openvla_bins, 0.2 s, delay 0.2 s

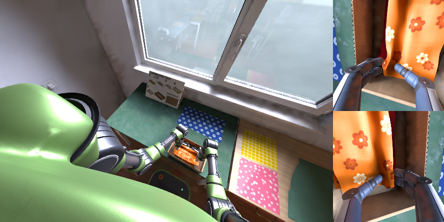R 266 361 924, 5 34 94, 48 -83 27, 25, tips 0 -22 145, 12 19 147, -12 20 146. L 119 287 965, 19 41 89, -48 83 -27, 25, tips 0 22 145, 12 -19 146, -12 -21 146. Base. Camera 1010, 0 -56 -83

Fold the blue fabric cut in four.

131 123 127 131 130 126 65 128 128 128 128 128 128 128 128 128 131 123 126 132 128 128 66 128 127 128 128 128 128 128 128 128 128 128 128
